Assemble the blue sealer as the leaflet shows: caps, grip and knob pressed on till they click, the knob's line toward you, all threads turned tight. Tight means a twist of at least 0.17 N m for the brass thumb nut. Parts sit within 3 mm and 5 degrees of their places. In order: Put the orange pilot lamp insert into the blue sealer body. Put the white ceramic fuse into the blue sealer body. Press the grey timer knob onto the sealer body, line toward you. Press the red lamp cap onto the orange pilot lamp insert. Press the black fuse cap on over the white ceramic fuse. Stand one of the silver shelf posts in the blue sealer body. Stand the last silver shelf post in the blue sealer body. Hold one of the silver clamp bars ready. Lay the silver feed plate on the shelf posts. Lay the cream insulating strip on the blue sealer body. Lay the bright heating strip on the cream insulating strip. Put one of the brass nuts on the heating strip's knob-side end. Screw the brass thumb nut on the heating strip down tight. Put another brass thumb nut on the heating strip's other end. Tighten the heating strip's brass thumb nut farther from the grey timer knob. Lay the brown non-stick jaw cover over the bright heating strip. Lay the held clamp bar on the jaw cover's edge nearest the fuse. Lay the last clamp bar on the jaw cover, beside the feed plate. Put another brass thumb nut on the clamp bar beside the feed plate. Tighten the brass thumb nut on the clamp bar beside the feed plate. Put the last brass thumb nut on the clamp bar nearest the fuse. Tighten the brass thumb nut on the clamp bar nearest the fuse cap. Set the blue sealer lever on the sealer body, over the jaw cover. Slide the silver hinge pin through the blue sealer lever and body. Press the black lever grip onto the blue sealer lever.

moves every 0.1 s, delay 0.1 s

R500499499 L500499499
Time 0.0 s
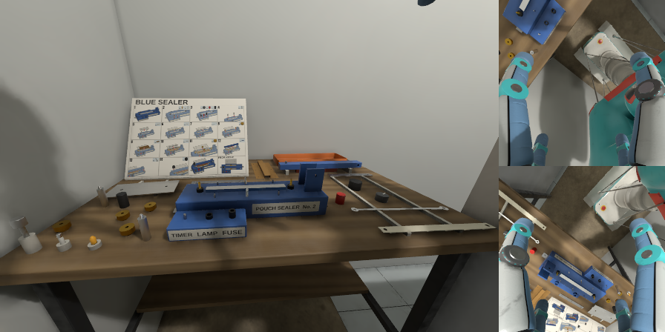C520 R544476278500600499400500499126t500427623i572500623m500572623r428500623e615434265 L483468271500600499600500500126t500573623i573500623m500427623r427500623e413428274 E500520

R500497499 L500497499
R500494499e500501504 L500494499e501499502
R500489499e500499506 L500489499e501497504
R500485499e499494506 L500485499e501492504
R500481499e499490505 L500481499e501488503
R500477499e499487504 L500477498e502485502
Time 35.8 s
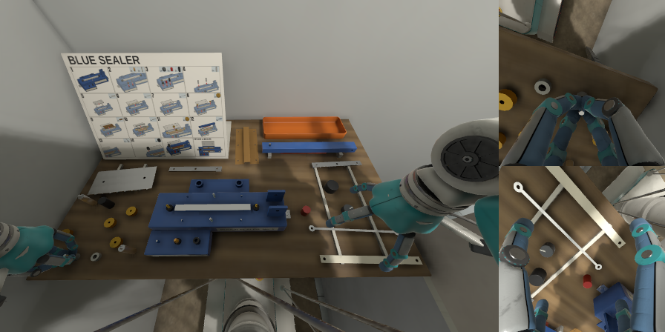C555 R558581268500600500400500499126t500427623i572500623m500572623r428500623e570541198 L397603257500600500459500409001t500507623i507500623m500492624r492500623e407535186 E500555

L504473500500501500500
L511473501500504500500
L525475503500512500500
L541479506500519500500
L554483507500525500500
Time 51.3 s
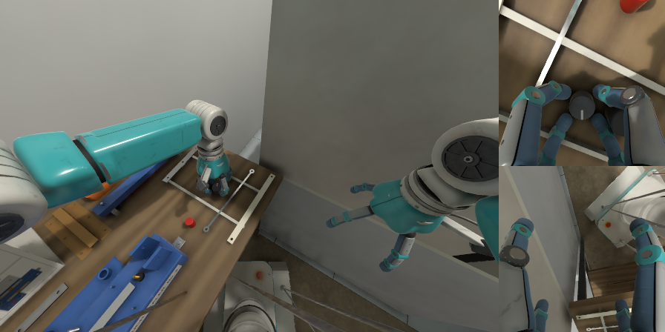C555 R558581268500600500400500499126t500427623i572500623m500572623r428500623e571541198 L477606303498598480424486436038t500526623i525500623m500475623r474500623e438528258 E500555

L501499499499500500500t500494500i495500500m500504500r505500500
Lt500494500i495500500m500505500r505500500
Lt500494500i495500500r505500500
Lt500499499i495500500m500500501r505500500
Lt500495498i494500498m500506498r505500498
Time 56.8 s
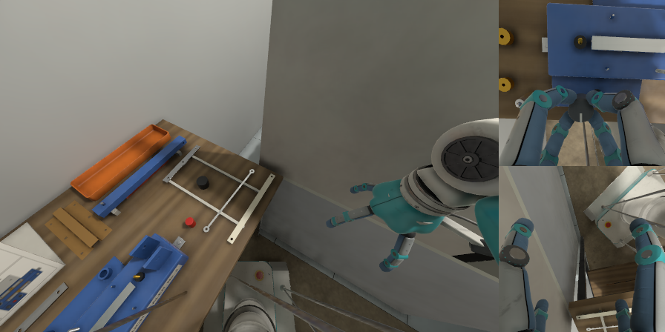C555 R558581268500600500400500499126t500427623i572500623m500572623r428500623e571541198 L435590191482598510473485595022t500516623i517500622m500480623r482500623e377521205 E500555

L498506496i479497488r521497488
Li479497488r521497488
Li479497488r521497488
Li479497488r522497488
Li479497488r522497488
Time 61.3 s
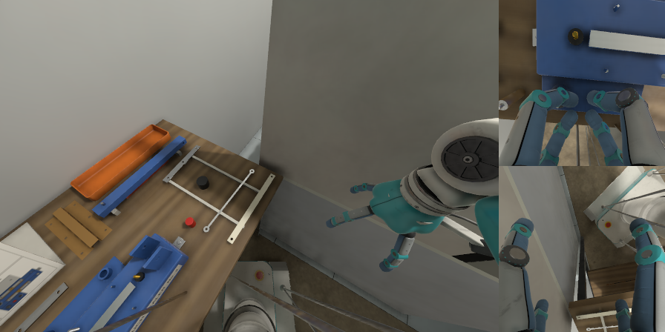C555 R558581268500600500400500499126t500427623i572500623m500572623r428500623e571541198 L439592197486599508461487591028t500521623i520500622m500480622r481500622e378522208 E500555

L534490538500489497500
L541490542499489497500
L544490545499490497500
L546490546500491497500
L547491545500491497500
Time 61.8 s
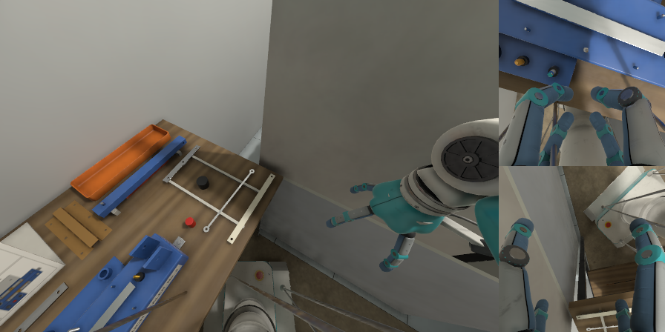C555 R558581268500600500400500499126t500427623i572500623m500572623r428500623e571541198 L458587219491599505443491582032t500523623i522500623m500477623r478500623e394533218 E500555

L547492543500492498500
L546492541500493498500
L539493535500494498500
L530494529500495499500
L520498531500494499500
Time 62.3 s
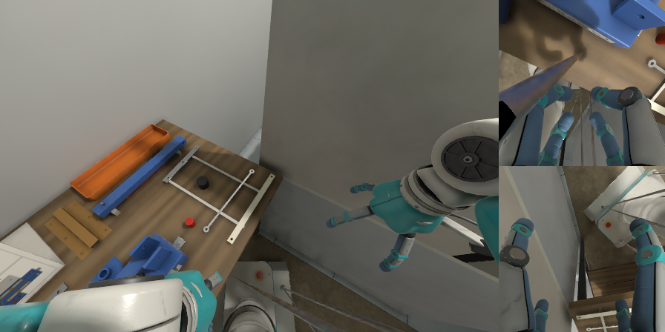C555 R558581268500600500400500499126t500427623i572500623m500572623r428500623e570541198 L482584241494600503432493573032t500523623i522500623m500477623r478500623e416539229 E500555

L514501536500492498500
L511503538500492498500
L509503537500492499500
L501504529500494499500
L489506519500495499500
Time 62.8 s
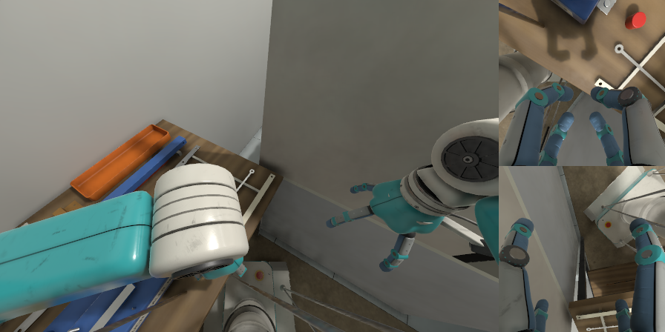C555 R558581268500600500400500499126t500427623i572500623m500572623r428500623e571541198 L488585260496600502423495563032t500523623i522500623m500477623r478500623e422538237 E500555

L474511518500495499500
L461516521500494499500
L455518523499493498500
L454518523499493498500
L462515519499494498500
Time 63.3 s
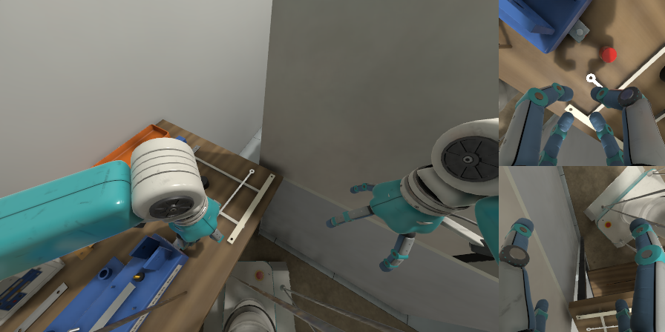C555 R558581268500600500400500499126t500427623i572500623m500572623r428500623e571541198 L471593271498600501416498554032t500523623i522500623m500477623r478500623e407535236 E500555

L472511514500496499500
L485505508500498499500
L494501503
hold
hold
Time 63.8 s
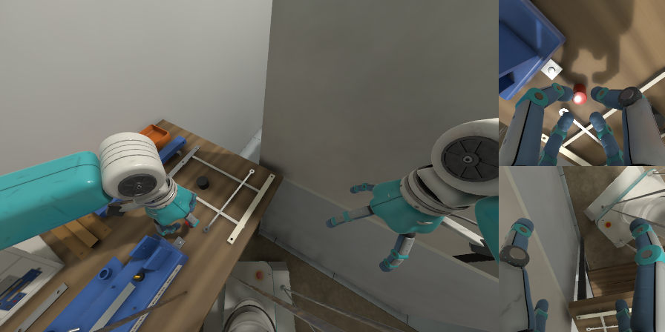C555 R558581268500600500400500499126t500427623i572500623m500572623r428500623e571541198 L461597276500600500413500550032t500523623i522500623m500477623r478500623e402533236 E500555

L502504498
L504510498
L504514498
L503514499
L501512500
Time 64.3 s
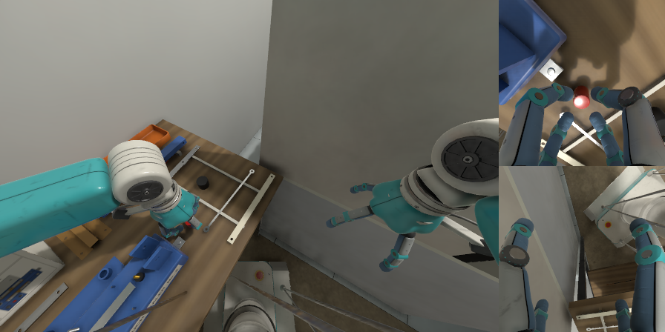C555 R558581268500600500400500499126t500427623i572500623m500572623r428500623e571541198 L462602276500600500413500550032t500523623i522500623m500477623r478500623e404534235 E500555

L500509500
hold
L500501499
hold
hold
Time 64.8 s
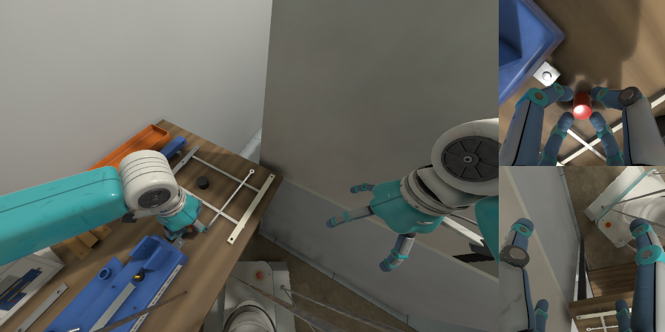C555 R558581268500600500400500499126t500427623i572500623m500572623r428500623e571541198 L462605276500600500413500550032t500523623i522500623m500477623r478500623e405535235 E500555

Lt500496500i496500500m500504500r504500500
Lt500495500i495500500m500505500r505500500
Lt500495500i495500500m500505500r505500500
Lt500495500i495500500m500505500r505500500
Lt500495500i495500500m500505500r505500500
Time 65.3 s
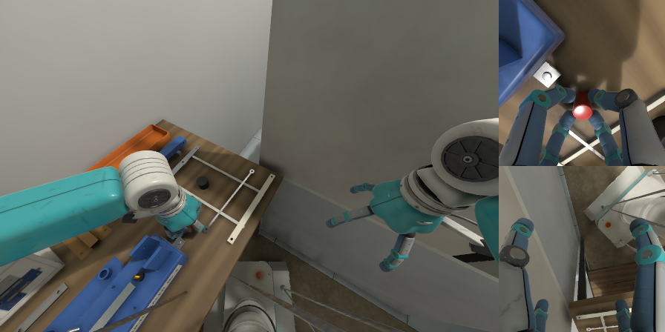C555 R558581268500600500400500499126t500427623i572500623m500572623r428500623e571541198 L462605276500600500413500550024t500518623i518500623m500481623r482500623e405535235 E500555

Lt500495500i495500500m500505500r506500500
Lt500499499i498500499m500502499r502500499
Lt500491495i486500492m500514492r514500492
Lt500483490i475500484m500525484r525500484
Lt500479486i470500478m500530478r530500478
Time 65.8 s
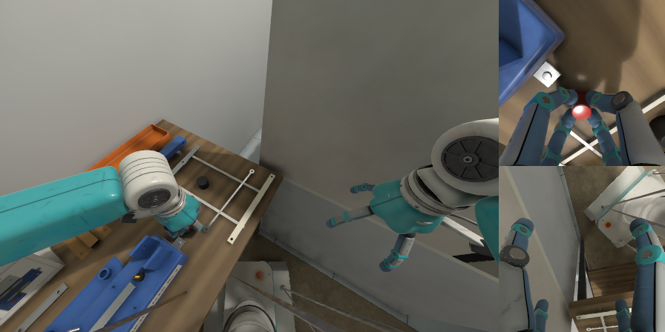C555 R558581268500600500400500499126t500427623i572500623m500572623r428500623e571541198 L462605276500600500413500550017t500515623i515500623m500485623r485500623e405535235 E500555

Lm500529480
Li472500480
hold
hold
L500489500
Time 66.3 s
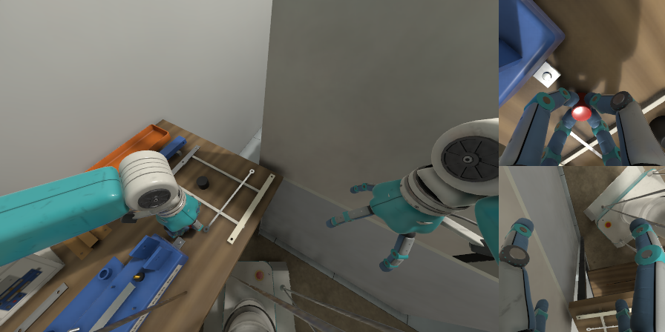C555 R558581268500600500400500499126t500427623i572500623m500572623r428500623e571541198 L462605276500600500413500550014t500513622i514500622m500486622r486500622e405535235 E500555

L500477502
L498464507e494496505
L497456513
L495457522
L492464531
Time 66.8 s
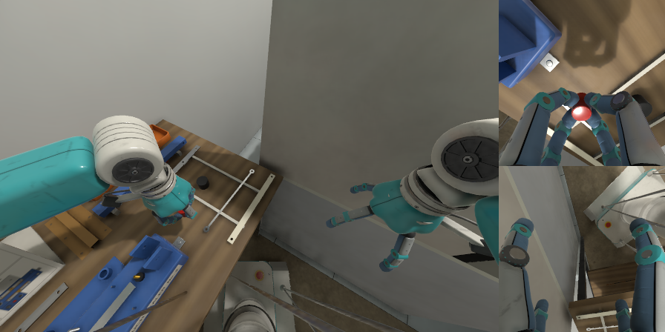C555 R558581268500600500400500499126t500427623i572500623m500572623r428500623e571541198 L461587281500600500413500550014t500513622i514500622m500486622r486500622e402532240 E500555

L492474532
L494484526
L497492514
hold
hold
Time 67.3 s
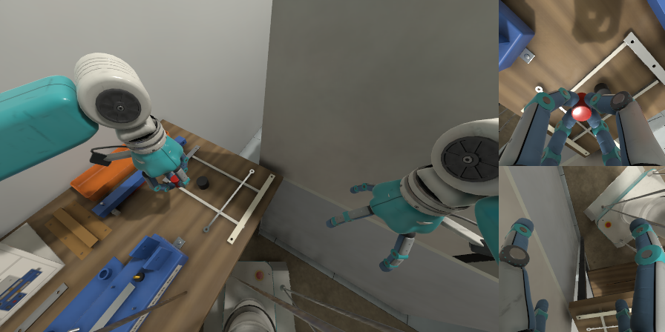C555 R558581268500600500400500499126t500427623i572500623m500572623r428500623e571541198 L458580292500600500413500550014t500513622i514500622m500486622r486500622e402528248 E500555

hold
B500500502
B499500509
B497500520
L499499499 B495500532
B493501542
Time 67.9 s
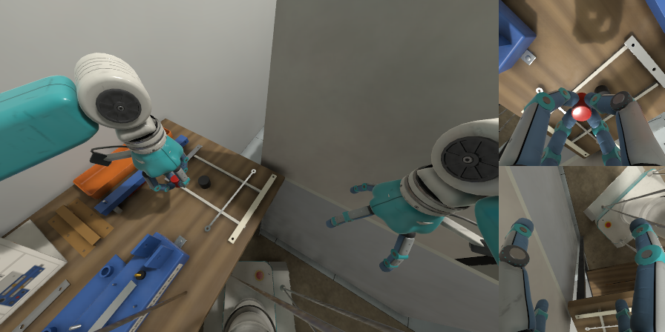C555 R558581268500600500400500499126t500427623i572500623m500572623r428500623e571541198 L458580292500600500413500550014t500513622i514500622m500486622r486500622e402528247 E500555

R499499500 L499499499 B492502551
B491502561
B490503569
B489504576
L500499499 B488506582
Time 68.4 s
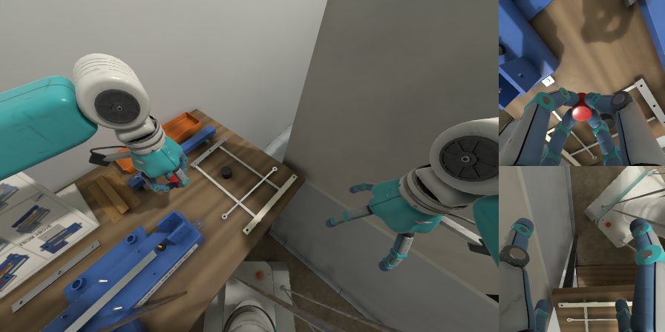C555 R558581268500600500400500499126t500427623i572500623m500572623r428500623e571541198 L458580292500600500413500550014t500513622i514500622m500486622r486500622e401528247 E500555

B488507590
B488508596
R499499501 L499499500 B487509598
B487510598
B487512598
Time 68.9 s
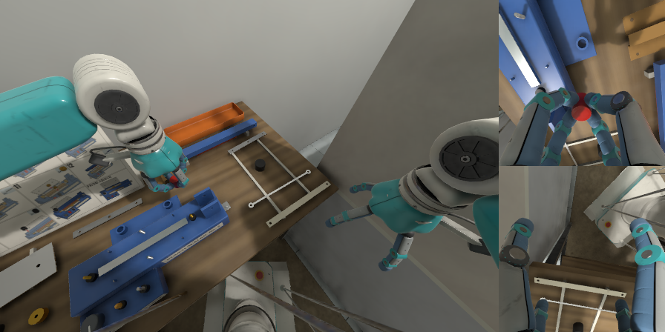C555 R558581268500600500400500499126t500427623i572500623m500572623r428500623e571541200 L458580292500600500413500550014t500513622i514500622m500486622r486500622e400528244 E500555

B488514593
B488515587
B489516579
B490518570
B491519559
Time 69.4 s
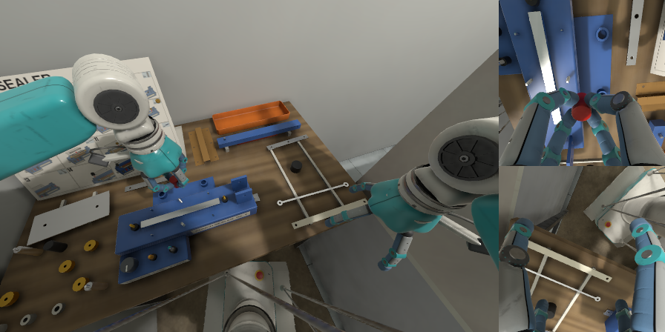C555 R558581268500600500400500499126t500427623i572500623m500572623r428500623e571541200 L458580292500600500413500550014t500513622i514500622m500486622r486500622e400528245 E500555

R500499500 B492521546
R501499499 B493521535
L501499500 B494522521
hold
hold
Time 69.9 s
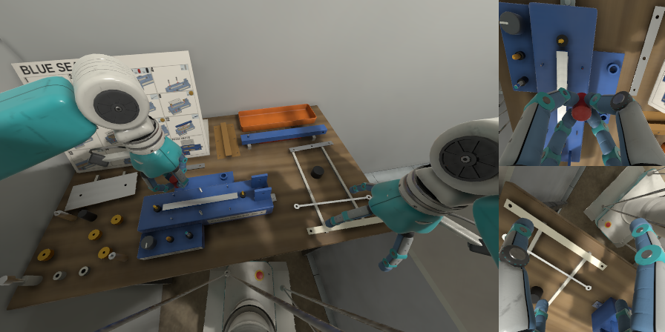C555 R558581268500600500400500499126t500427623i572500623m500572623r428500623e571541198 L458580292500600500413500550014t500513622i514500622m500486622r486500622e401528247 E500555

hold
hold
hold
hold
B500500500
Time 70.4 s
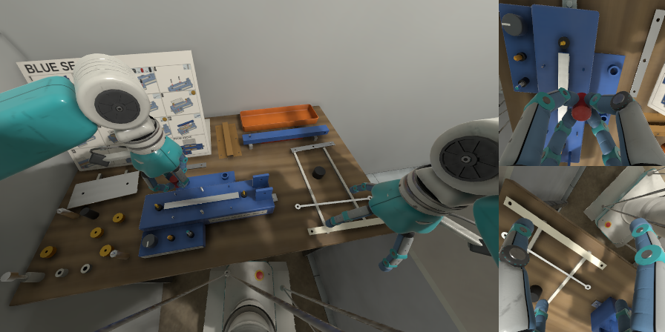C555 R558581268500600500400500499126t500427623i572500623m500572623r428500623e570541198 L458580292500600500413500550014t500513622i514500622m500486622r486500622e401528247 E500555

L501500497
L503503494500502500500e505507490
L505506484500504500500e511514479
R500498497 L506508475500505500500e515519468
L505510473500505500500e518521460
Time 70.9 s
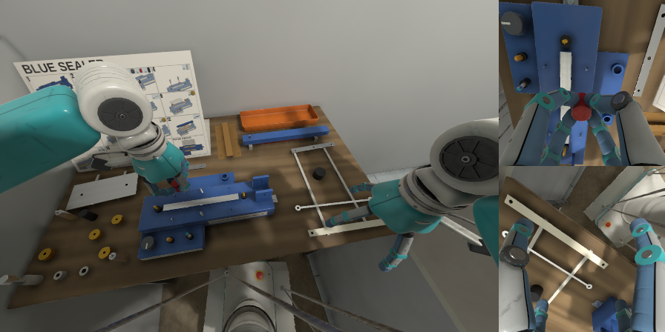C555 R558581268500600500400500499126t500427623i572500623m500572623r428500623e570541198 L459582288500600500415500553014t500513622i514500622m500486622r486500622e405533239 E500555

L503511473500504500500e520520453
L499510471e521517449
L495508469500501500500e520512448
L491506471e519508450
L490505475e516504456
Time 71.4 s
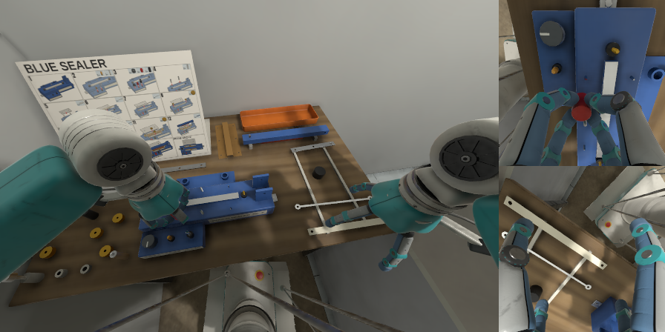C555 R558581268500600500400500499126t500427623i572500623m500572623r428500623e570541198 L460587274501600500418501558014t500513622i514500622m500486622r486500622e414540218 E500555

L491504480e513501465
L493502486e509499475
L495501492500499501500e505499487
hold
hold
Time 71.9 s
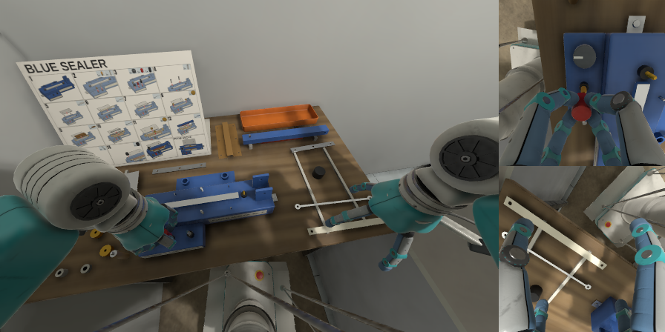C555 R558581268500600500400500499126t500427623i572500623m500572623r428500623e570541199 L455590265500600500418500557014t500513622i514500622m500486622r486500622e420541202 E500555

hold
hold
hold
L499500501
L499501502
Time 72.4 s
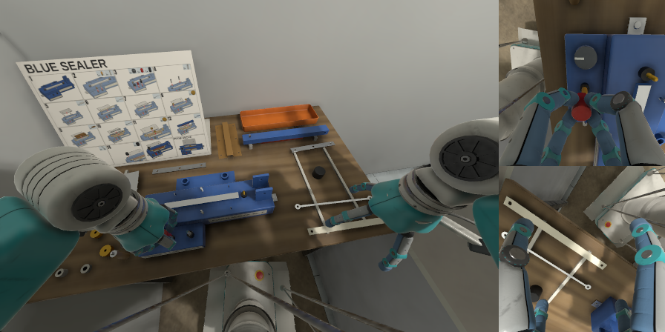C555 R558581268500600500400500499126t500427623i572500623m500572623r428500623e570541198 L455590265500600500418500557014t500513622i514500622m500486622r486500622e420541202 E500555

L499502503
L499503502
L499503501
L500504500
L500504500
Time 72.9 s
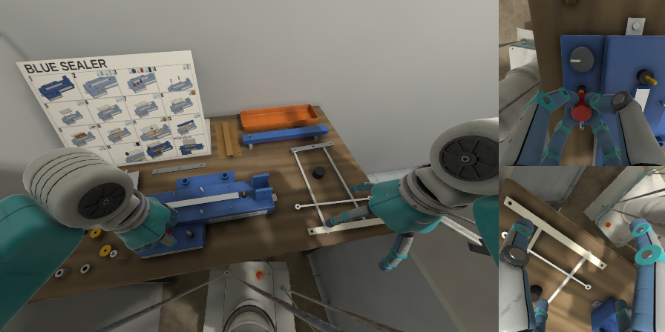C555 R558581268500600500400500499126t500427623i572500623m500572623r428500623e570541198 L455592266500600500418500557014t500513622i514500622m500486622r486500622e420541203 E500555

L500504500
L500504500
L500505499
L500505499
L500504499
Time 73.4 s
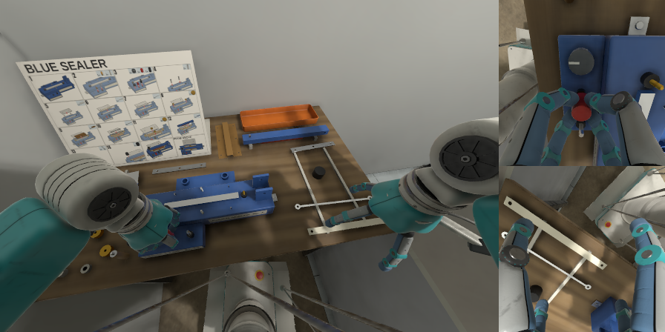C555 R558581268500600500400500499126t500427623i572500623m500572623r428500623e570541198 L455595266500600500418500557014t500513622i514500622m500486622r486500622e420541203 E500555

L501504500
L500505500
L500505500
L500505500
L500504500
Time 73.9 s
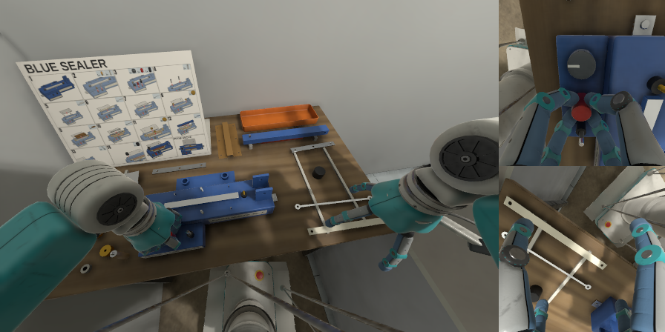C555 R558581268500600500400500499126t500427623i572500623m500572623r428500623e570541198 L455598266500600500418500557014t500513622i514500622m500486622r486500622e420541203 E500555

L501504500
L500506499
L500507499
hold
L500499500
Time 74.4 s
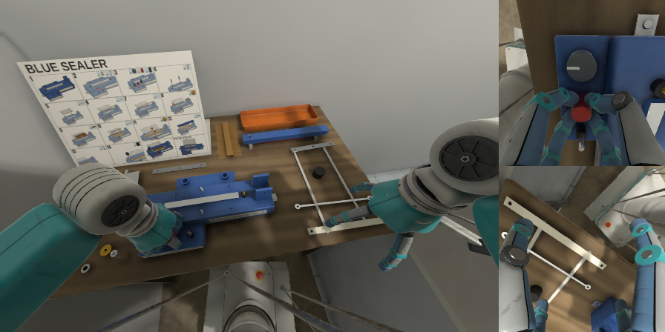C555 R558581268500600500400500499126t500427623i572500623m500572623r428500623e570541199 L455599266500600500418499557014t500513622i514500622m500486622r487500622e419541203 E500555

hold
hold
hold
hold
hold
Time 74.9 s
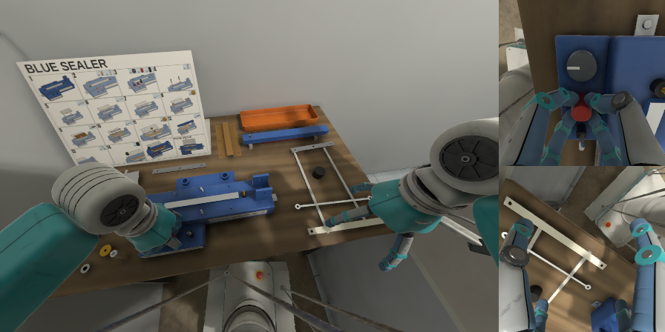C555 R558581268500600500400500499126t500427623i572500623m500572623r428500623e570541199 L455598266500600500418500557014t500513622i514500622m500486622r487500622e419541203 E500555

L500499500t500490495i484500492m500516492r516500492
Lt500501500i499500500m500501500r501500500
Lt500501500i501500500m500499500r499500500
Lt500502500i502500500m500498500r498500500
Lt500503499i503500499m500497499r497500499
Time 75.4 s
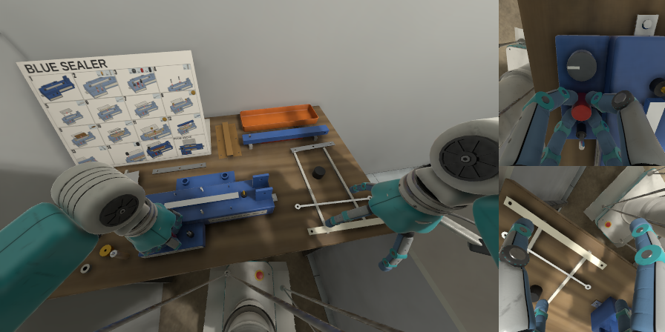C555 R558581268500600500400500499126t500427623i572500623m500572623r428500623e570541199 L455598266500600500418500557018t500515622i516500623m500484623r485500623e419541203 E500555

Lm500497499r497500499
Lt500502500i502500500
Li502500500m500498500r497500500
L500497500t500503501i503500501m500497501r496500501
L500490500t500503501i503500501m500497501r494500502
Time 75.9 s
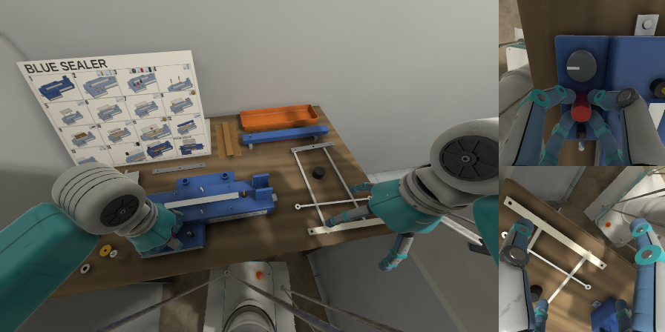C555 R558581268500600500400500499126t500427623i572500623m500572623r428500623e570541198 L455599266500600500418500557024t500518622i519500622m500481622r482500622e419541203 E500555

L499484500500498500500t500503501i503500501r496500501
L493484502500491500500
L484488504500482500500t500502500
L469493508500474500500t500501500i501500500
L454496512500470500500m500499500e500499494
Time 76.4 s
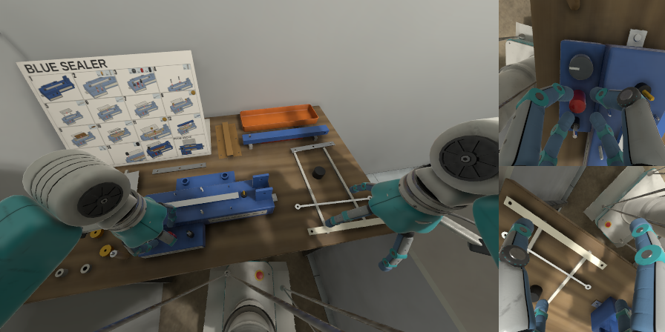C555 R558581268500600500400500499126t500427623i572500623m500572623r428500623e570541198 L450592267500600500409500541031t500522623i522500623m500478623r477500623e420541201 E500555

L443499514500469500500e496499497
L438502515500470500500e492499503
L436504516500471500500e489499509
L437505516500472500500e489499513
L441505515500474501500e489499516
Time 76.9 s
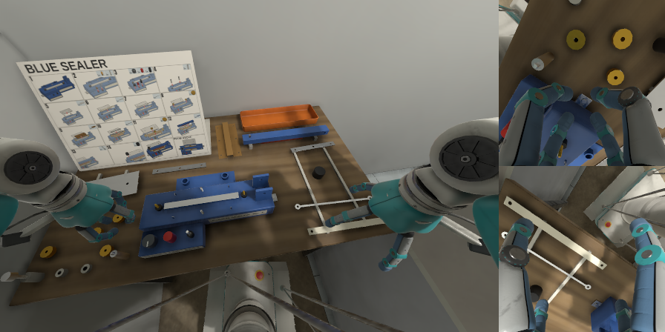C555 R558581268500600500400500499126t500427623i572500623m500572623r428500623e570541198 L422593274501600500400501491032t500522623i523500623m500477623r477500623e417541202 E500555

L446503514500475501500e489499518
L457502511500479501500e491499516
L470501508500485500500e494499512
L484499504500492500500
hold
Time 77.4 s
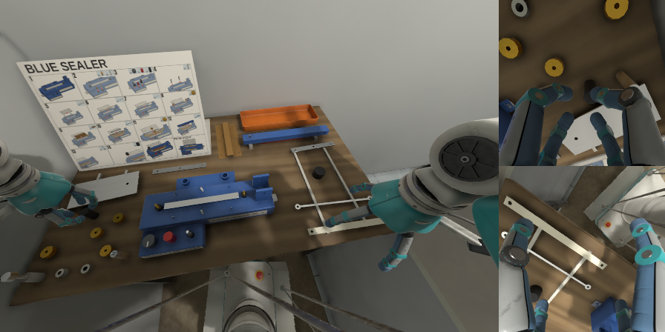C555 R558581268500600500400500499126t500427623i572500623m500572623r428500623e571541198 L396595281501600500412501452032t500522623i523500623m500477623r477500623e412540210 E500555

hold
hold
L500505501500500501500
L499511502
L499515502500500501500
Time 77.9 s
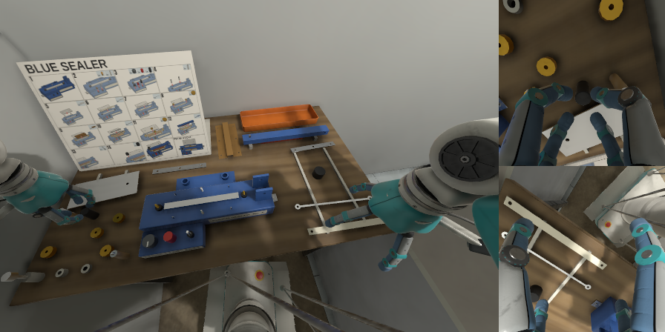C555 R558581268500600500400500499126t500427623i572500623m500572623r428500623e570541198 L394597282500600500414500450032t500522623i523500623m500477623r477500623e411540211 E500555

L500515501
L500513500
L500509500
L500504500
hold
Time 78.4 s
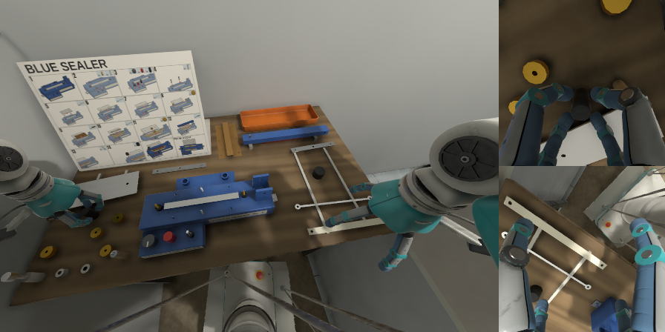C555 R558581268500600500400500499126t500427623i572500623m500572623r428500623e570541198 L394603282500600500414500450032t500522623i523500623m500477623r477500623e412540212 E500555

hold
L501499499
hold
Lt500496500i495500500m500504500r504500500
hold
Lt500496500i495500500m500504500r505500500
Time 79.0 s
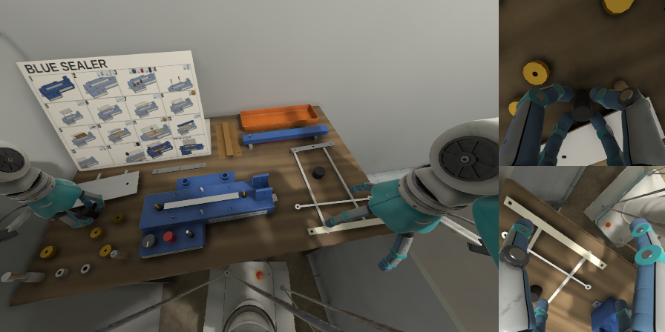C555 R558581268500600500400500499126t500427623i572500623m500572623r428500623e570541198 L394604282500600500414500450027t500520623i520500623m500480623r479500623e412540212 E500555

Lt500496500i494500500m500504500r505500500
Lt500496500i494500500m500504500r505500500
Lt500496500i494500500m500504500r505500500
Lt500495500i498500499m500505500r503500500
Lt500499500i497500499m500501500
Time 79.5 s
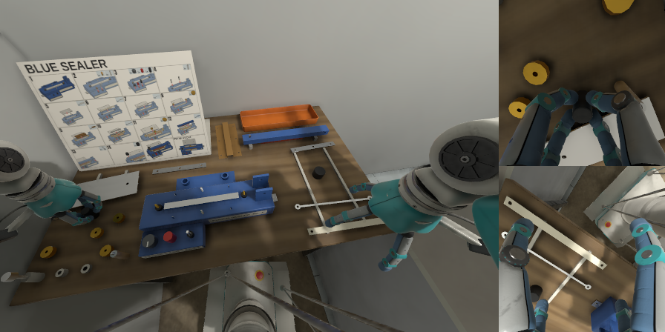C555 R558581268500600500400500499126t500427623i572500623m500572623r428500623e570541198 L394604282500600500414500450018t500515624i515500624m500484623r484500624e412540212 E500555

Lt500492495i485500492m500512493r514500493
Lt500484490i474500484m500523485r525500485
Lt500479485i468500476m500529478r531500477
L500499500t500480487i469500477m500528480r530500478
hold
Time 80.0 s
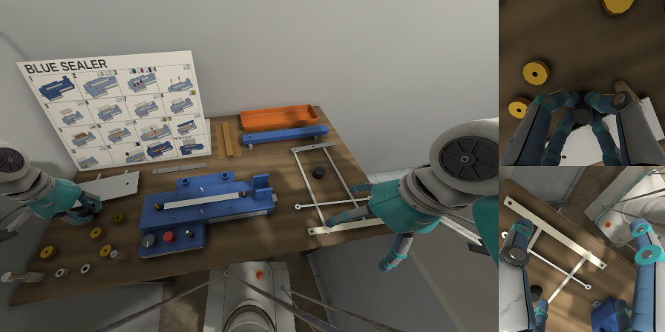C555 R558581268500600500400500499126t500427623i572500623m500572623r428500623e570541198 L394604282500600500414500450014t500513622i513500623m500486622r486500623e412540212 E500555

hold
hold
L500489500
L502479500500501500500
L510472498500504500500
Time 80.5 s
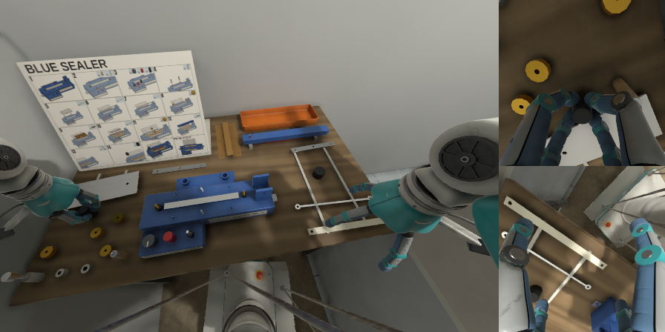C555 R558581268500600500400500499126t500427623i572500623m500572623r428500623e570541198 L394601282499600500413500450014t500513622i513500623m500486622r486500623e412540212 E500555

L520468496500508500500
L534468493500517500500e506502490
L547471491500526500500e507502489
L555478490500529499500e507501491
L558483490500528499500e507501494
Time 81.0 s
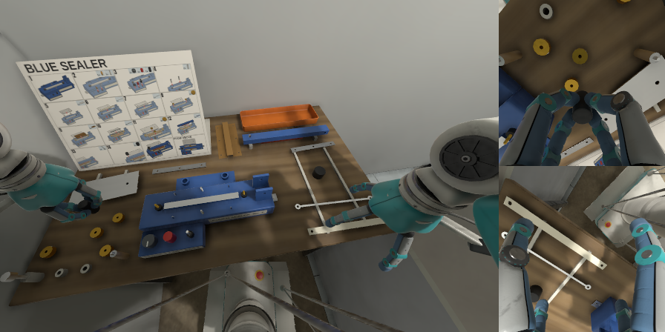C555 R558581268500600500400500499126t500427623i572500623m500572623r428500623e570541198 L415585279499600501401499483014t500513622i513500623m500486622r486500623e414541206 E500555

L560488489499527500500e509501497
L561492488499527500500e511502500
L561495489500528499500e511502503
L560498489500528499500e511502507
L556502490500526499500e511502509
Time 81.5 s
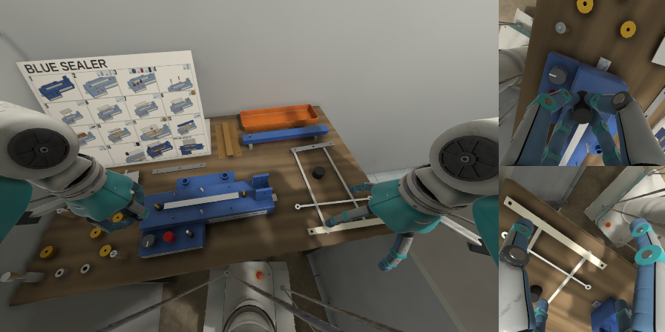C555 R558581268500600500400500499126t500427623i572500623m500572623r428500623e570541198 L444582273499600500404499529014t500513622i513500623m500486622r486500623e418541206 E500555

L550505491500523500500e512502510
L538506492500517500500
L527506495500510499500
L513504497
L504501499
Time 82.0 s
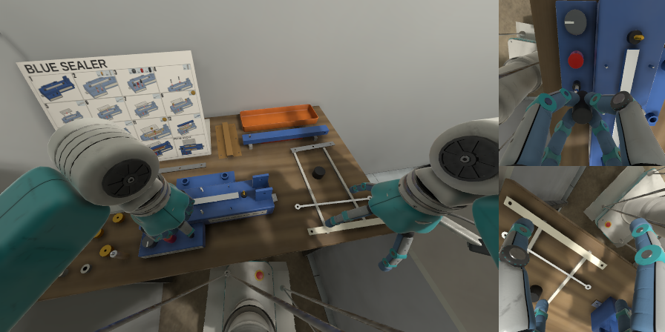C555 R558581268500600500400500499126t500427623i572500623m500572623r428500623e570541198 L465585269500600500418500558014t500513622i513500623m500486622r486500623e424542211 E500555

hold
hold
hold
hold
L500499499
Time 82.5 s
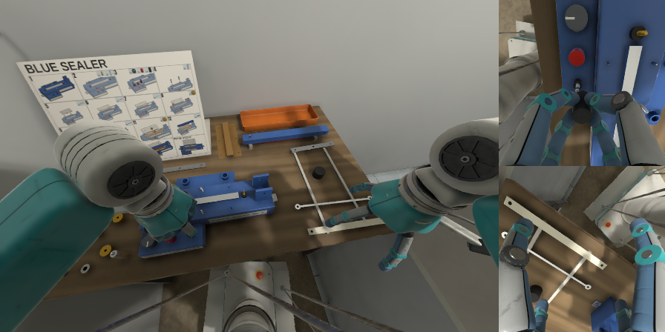C555 R558581268500600500400500499126t500427623i572500623m500572623r428500623e570541198 L466585269500600500418500558014t500513622i513500623m500486622r486500623e424542211 E500555

L500500497
L500502496
L500502496m500527482
L499502497
L499503498
